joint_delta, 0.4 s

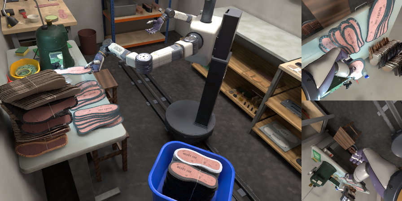R joints 43 60 -38 121 -101 54 -14, 549 -146 913, 53 85 2, 13 -6 -99, 47, tips 15 16 124, 21 78 125, 4 77 125, -12 78 122, -27 80 110. L joints 79 62 -83 84 -155 96 88, 585 619 908, 32 94 12, 9 -16 98, 0, tips 15 -38 124, 21 -54 126, 4 -52 124, -13 -49 121, -28 -50 110. Torso joints 535. Base. Camera -250 1540 1706, 30 -70 -65, -90 -44 6

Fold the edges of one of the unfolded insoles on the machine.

R500500500499500500500501t500500500i500500500m500500500r500500500 L492539500563497499507500t499487496i500508497m501501499r501502499l500500500 B500500500
